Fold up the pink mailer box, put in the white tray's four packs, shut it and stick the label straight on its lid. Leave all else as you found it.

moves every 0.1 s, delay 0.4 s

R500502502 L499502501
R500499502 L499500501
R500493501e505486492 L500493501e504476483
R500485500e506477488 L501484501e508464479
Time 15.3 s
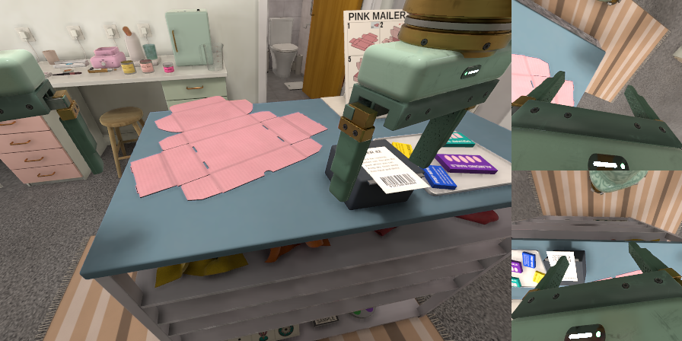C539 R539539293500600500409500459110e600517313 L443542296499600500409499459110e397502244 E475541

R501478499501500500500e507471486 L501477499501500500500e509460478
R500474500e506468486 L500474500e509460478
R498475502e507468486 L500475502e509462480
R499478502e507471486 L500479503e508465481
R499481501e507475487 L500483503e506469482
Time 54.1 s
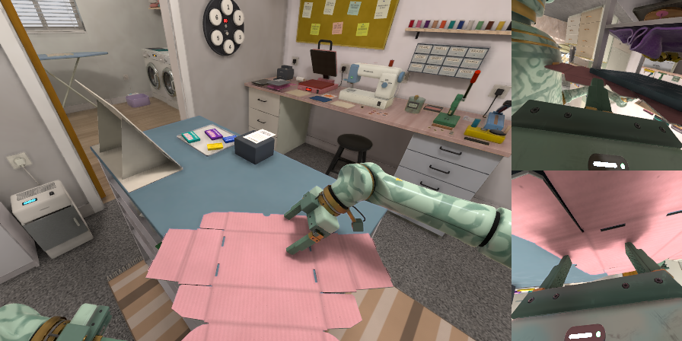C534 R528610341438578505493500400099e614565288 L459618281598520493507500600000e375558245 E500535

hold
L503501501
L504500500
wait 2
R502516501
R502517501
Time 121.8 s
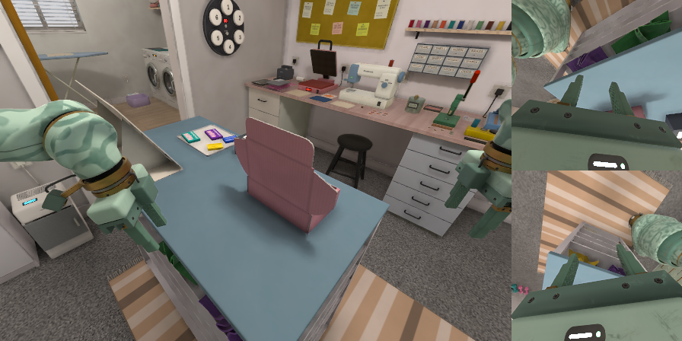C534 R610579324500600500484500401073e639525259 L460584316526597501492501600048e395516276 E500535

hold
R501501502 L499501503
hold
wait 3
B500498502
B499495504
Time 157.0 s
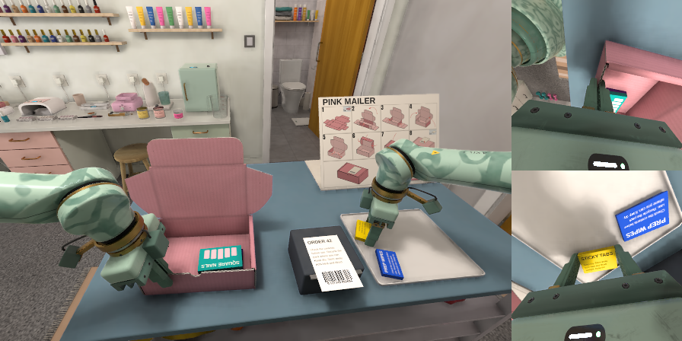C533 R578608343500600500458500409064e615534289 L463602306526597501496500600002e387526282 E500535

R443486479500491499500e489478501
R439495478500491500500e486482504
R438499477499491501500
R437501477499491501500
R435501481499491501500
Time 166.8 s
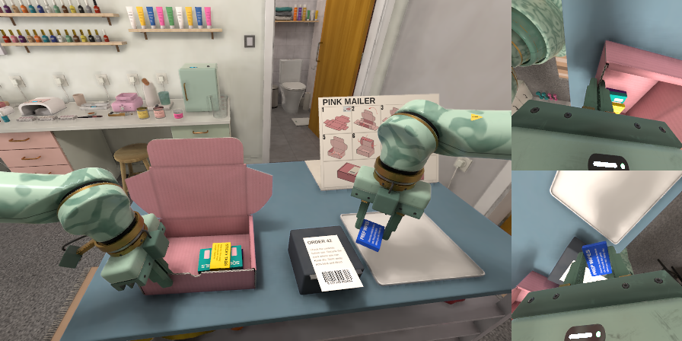C533 R558586324500600500577500437041e612521288 L463603306526597501496500600002e388526282 E500535

R434501499501528501500
R434503499501529501500
R434506501500525501500
R436511504500520501500
R445519505500512501500
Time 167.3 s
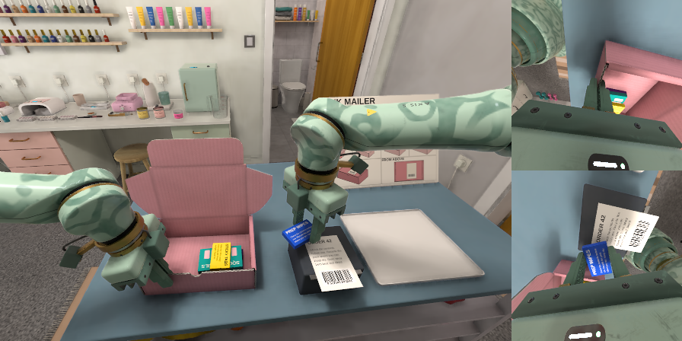C533 R523586322501600500540499408041e586522302 L463603306526597501496500600002e387526282 E500535

R458527505500506501500
R476531505
R491530504
R498525503
R499518503e505497500
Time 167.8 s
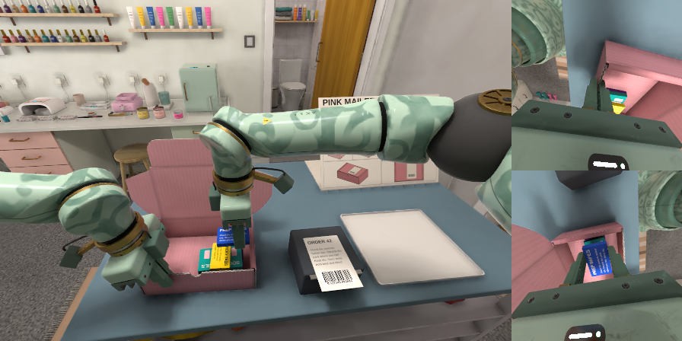C533 R492591322501600499505499400041e558530306 L463603306526597501496500600002e388526282 E500535

hold
R498504502500500501511
hold
R499501503500500500500
hold
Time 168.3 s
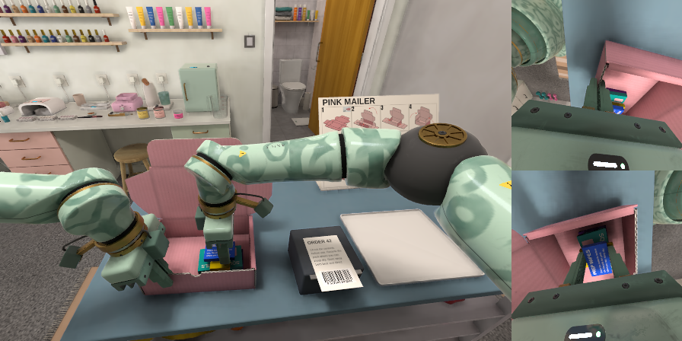C533 R488603323500600500504500400041e555535307 L463603306526597501496500600002e387526282 E500535

R499499503
R499488502
R501474502500500500497
R513465500500500503500
R528464498499500507497
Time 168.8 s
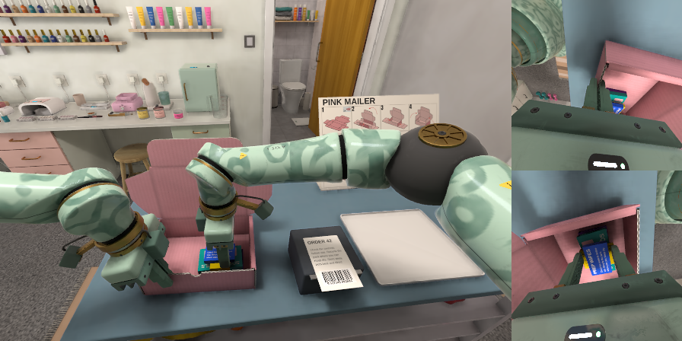C533 R488603323500600500504500400052e556535307 L463603306526597501496500600002e387526282 E500535

R544469497498500513500
R553474497498500520497
R550473500497500530500
R541468505496499539497
R533464511496500545500
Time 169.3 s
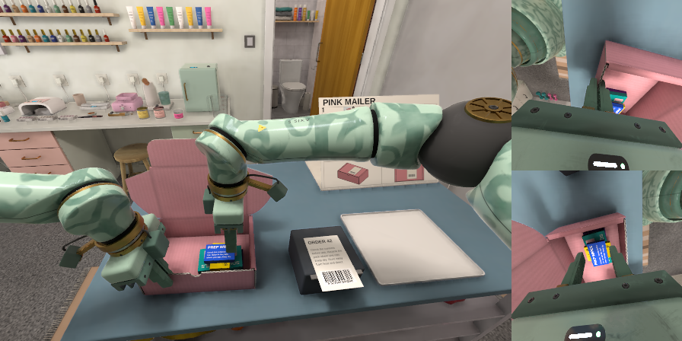C533 R496587322492600500504501400045e574527305 L463603306526597501496500600002e388526282 E500535

R524463518496500546500
R510465534494501545500
R495468550492502544500
R483473559491503540500
R477478559491503534500
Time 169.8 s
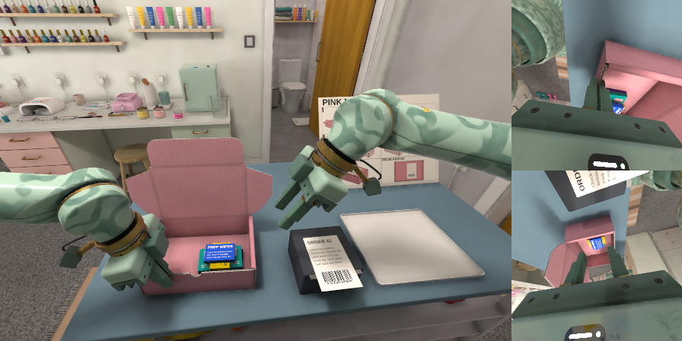C533 R519570323434575497504500400039e616545288 L463603306526597501496500600002e387526282 E500535

R474487541494502522500
R475495522497502511500
R485500510
hold
R500502505
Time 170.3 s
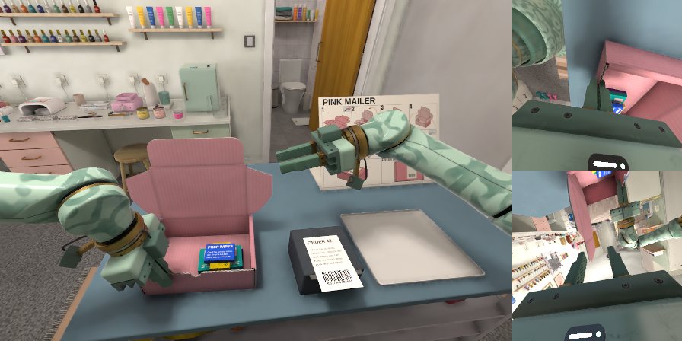C533 R514554347401514494505489401039e603563295 L463603306526597501496500600002e387526282 E500535

hold
hold
hold
R491502504500500500497
R481502504500500500493
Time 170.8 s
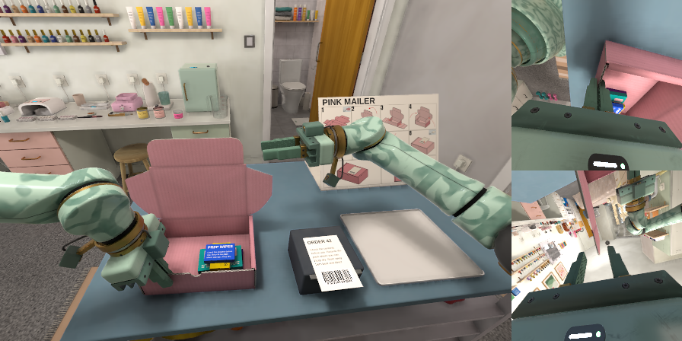C533 R509553350400509495504488401039e600564296 L463603306526597501496500600002e387526282 E500535

R472502503
R470502503
R474502503
R481502503500500500468
R491502504
hold
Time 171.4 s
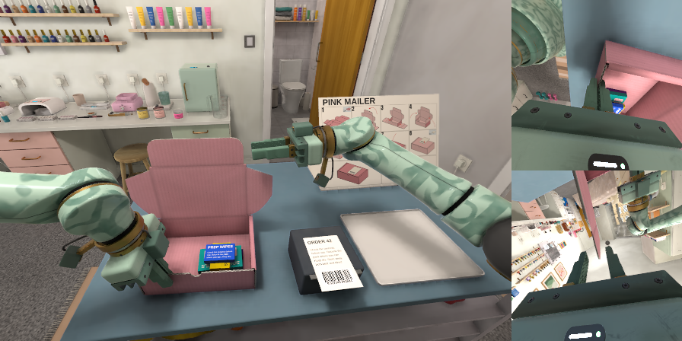C533 R500553349401508495504488401032e594564299 L463603306526597501496500600002e387526282 E500535

R499502505
R499502504502501500500
R499502500513501501500
R500503495526501501500
R500504491537501502500
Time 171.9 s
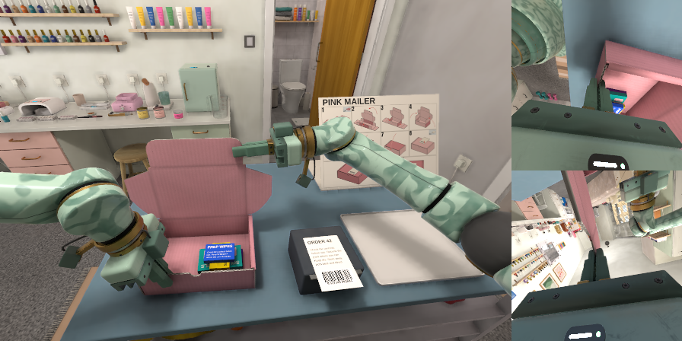C533 R493553349401508494505488401002e591564300 L463603306526597501496500600002e387527282 E500535

R500506490542500502500
R500508490545501502500
R500510491546501502500
R500512492546501502500
R499513494546501502500
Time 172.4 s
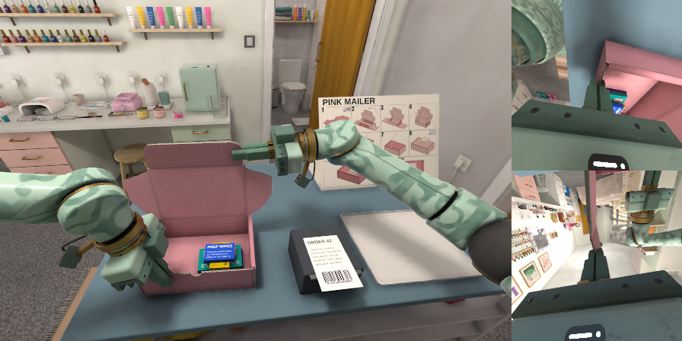C533 R493553344400508498505529404002e595569297 L463603306526597502495500600002e387526282 E500535

R499514496545501502500
R499515498545501502500
R499516500546500502500
R499516502545500502500
R499516505545501502500
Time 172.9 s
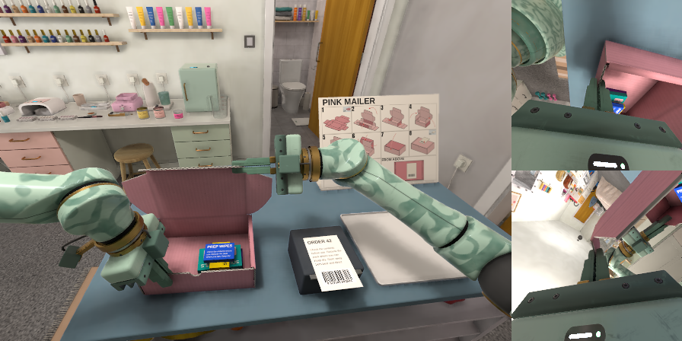C533 R494557338400503503502590457002e598580291 L463603306525597502495500600002e387526282 E500535

R498515507543501502500
R498514508537501502500
R499511508528501501510
R499506505509501500500
R500502500491501499504
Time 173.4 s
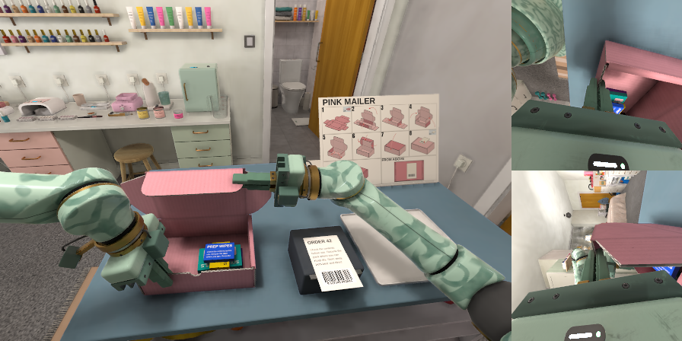C533 R494564337400496503498593537002e593589286 L463603306525597502495500600002e387526282 E500535

R501500498481501498500
R503498498476500498507
R505495498470500498500
R508493497465501498505
R516492498463500498500
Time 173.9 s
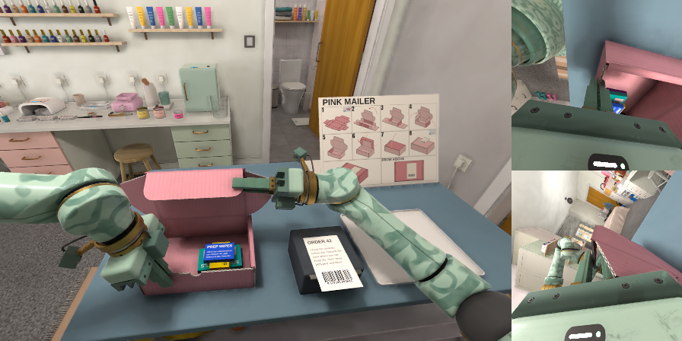C533 R494566337400495503497583556016e593590286 L463603306526597502495500600002e387526282 E500535

R525492501462500498507
R532492504462500497500
R535492505465500498505
R531493506472500498500
R522496507480500499500
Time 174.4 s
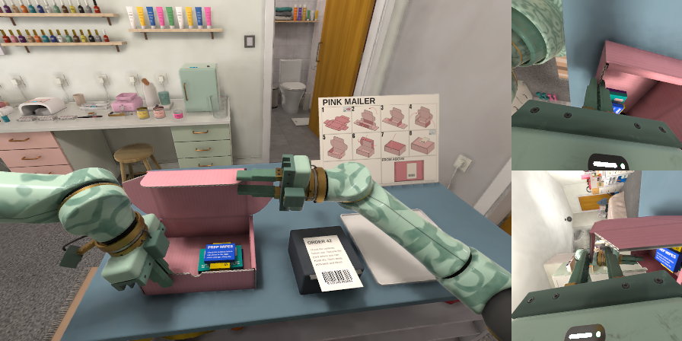C533 R499561334400499505499600499036e603584285 L463603306526597501496500600002e388526282 E500535

R512499506489500500500
hold
hold
hold
hold
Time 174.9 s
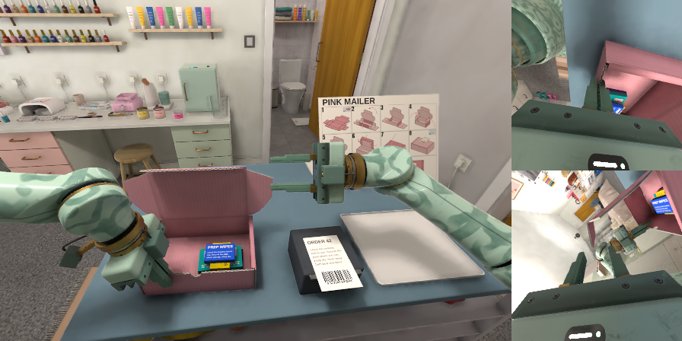C533 R514557335400504504502586449040e612577283 L463603306526597501496500600002e387526282 E500535

hold
hold
R500502504
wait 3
R503507510492501496500
R504515518483503492503
R505522525475505489500
R506527530469506486506
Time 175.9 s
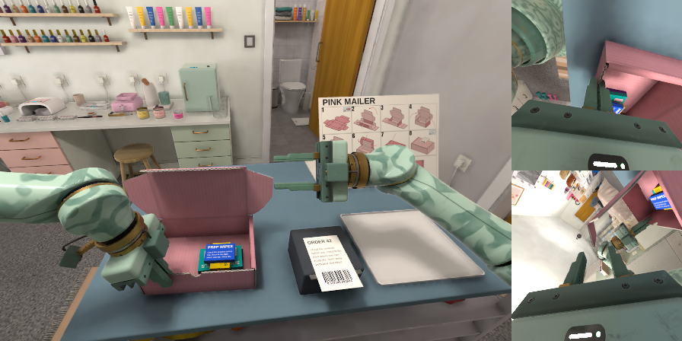C533 R514557335400504504502586449040e612577283 L463603306526597501496500600002e387526282 E500535

R508529533466507485500
R508530533465507484500
R508530532465507484500
R506529532466507484504
R498527528471507486500
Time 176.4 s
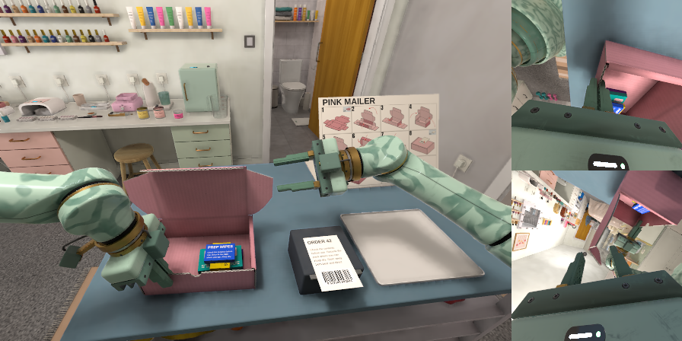C533 R517568347403526504510551415046e609567290 L463603306526597501496500600002e387526282 E500535

R488526521477506489500
R478520506487503493500
R473514493
R480506482
R488501475
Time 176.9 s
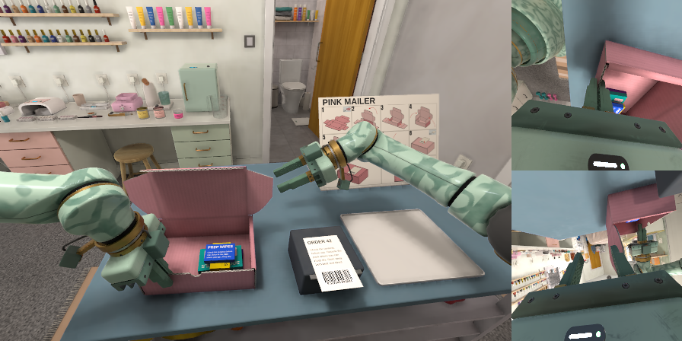C533 R517581359412548493505494400050e593558301 L463603306526597501496500600002e387526282 E500535

R488498475
R482499479
R476500485
R474501492
R474501499
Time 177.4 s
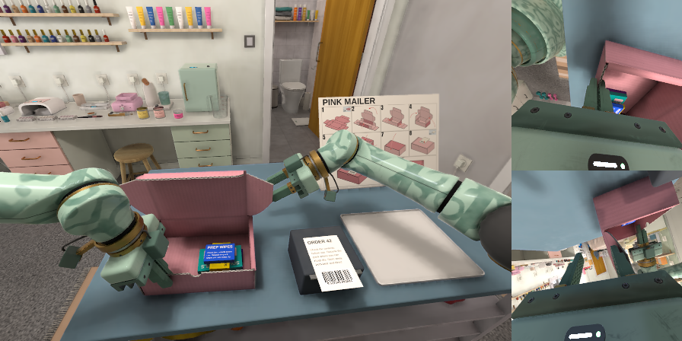C533 R507584348414550492503491400050e596561299 L463603306526596502495500600002e387527281 E500535

R475502506
R478502511
R482503512
R489503509
R496502506500501500460
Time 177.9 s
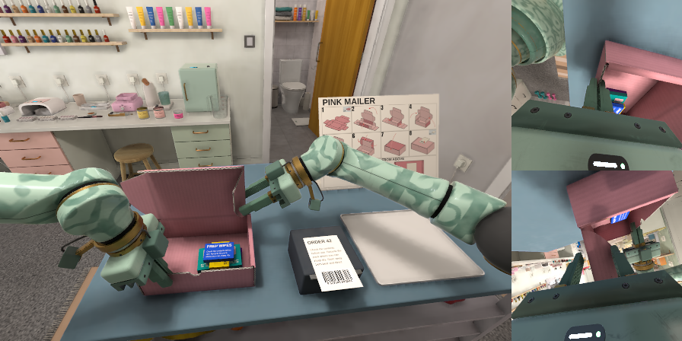C533 R494583343414550491504490401051e592562301 L463603306525597502494500600002e387526282 E500535

R500502505500501500460
R501502505500500500472
hold
hold
hold
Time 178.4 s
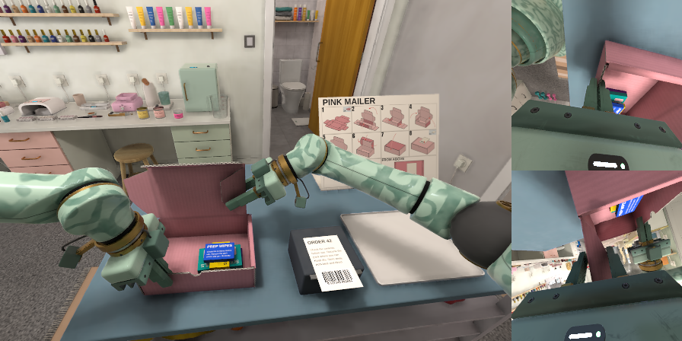C533 R489584345414550492504490401010e587562302 L463603306525597501495500600002e387526282 E500535

hold
hold
hold
R499503505500501500537
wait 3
R500502504499500499540
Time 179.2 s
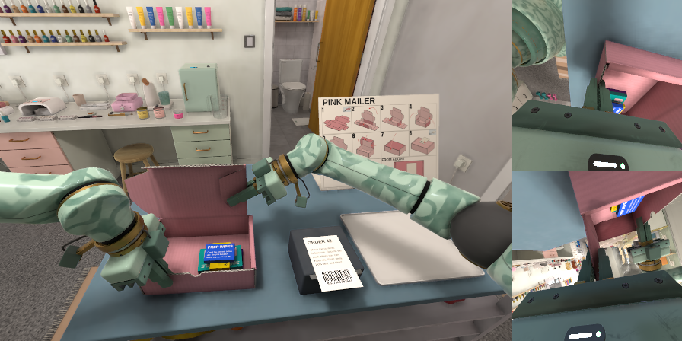C533 R490584345414549491505491401017e587562302 L463603306525597501496500600002e387526282 E500535

R500502501499500499540
R501501496500500500529
R509501490
R520500487
R535500492
